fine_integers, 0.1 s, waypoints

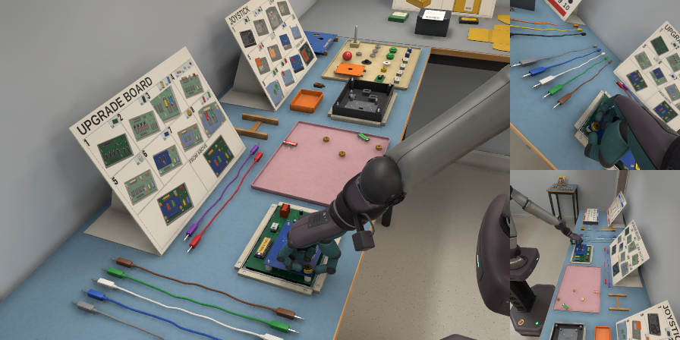R 443 253 28, -1 -1 -100, 98 20 -2, 11, tips 17 29 107, 18 65 108, 6 43 74, -10 40 64, -22 39 58. Base. Camera 275 859 693, 33 -75 -57, -92 -39 -3
44338,25288,2784,-19835,-24279,243,1090,1730,2853,10668,1784,6540,10765,645,4345,7357,-967,4020,6442,-2159,3908,5792,0,0,0

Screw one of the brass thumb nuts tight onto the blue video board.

44517,25265,3020,-15496,-27319,91,1146,1814,2898,10662,1786,6525,10836,646,4369,7332,-970,4045,6521,-2135,3950,5914,16,-19,-6
